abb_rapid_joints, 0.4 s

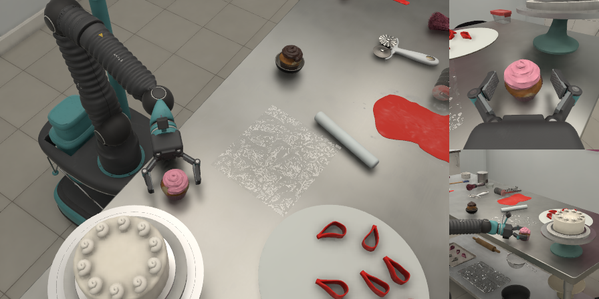R joints 11 -19 121 -89 31 -85, 506 -207 936, 72 -67 -18, -68 -74 0, 96. Torso joints 153. Camera 855 -585 1800, -30 50 -81, 83 55 4
MoveAbsJ [10.7,-19.5,121.3,-89.1,31.4,-84.7], vmax, fine, tool0;
g_MoveTo 96.0;
Set_torso [152.6];

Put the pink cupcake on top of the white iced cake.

MoveAbsJ [10.7,-19.5,121.2,-89.0,31.4,-84.8], vmax, fine, tool0;
g_MoveTo 58.0;
